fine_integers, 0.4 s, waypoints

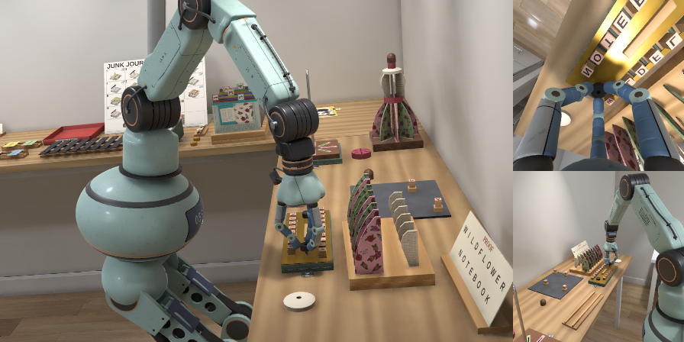R 375 -372 54, 0 0 -100, 98 19 0, 19, tips 0 -17 147, 15 9 147, -15 9 147. Base. Camera 525 -1549 604, -18 93 -31, 98 16 -11
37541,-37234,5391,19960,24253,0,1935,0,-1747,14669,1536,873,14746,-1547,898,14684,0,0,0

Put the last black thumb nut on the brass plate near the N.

37664,-37214,4763,19991,24261,52,526,0,-1189,14464,834,410,14423,-837,509,14376,-5,24,0
